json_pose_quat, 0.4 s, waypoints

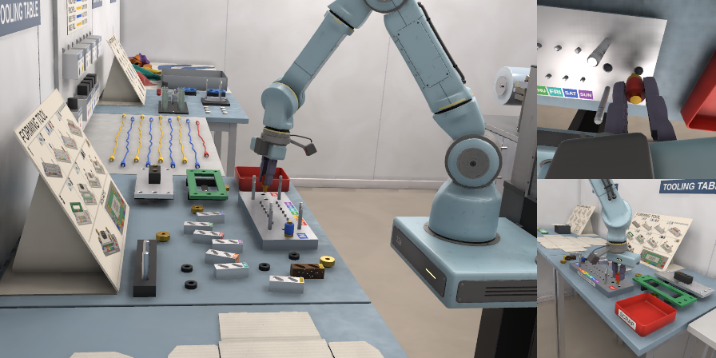R 480 -169 65, 13 6 -99, 33 -94 -1, 17. Base. Camera 748 1255 480, -18 -94 -27, -98 17 7
{"arm": {"position": [0.480, -0.169, 0.065], "rotation": [0.016, -0.983, -0.168, -0.069], "gripper": 0.017}, "base": [0.000, 0.000, 0.000]}

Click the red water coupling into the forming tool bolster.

{"arm": {"position": [0.482, -0.171, 0.065], "rotation": [0.013, -0.984, -0.166, -0.068], "gripper": 0.000}}
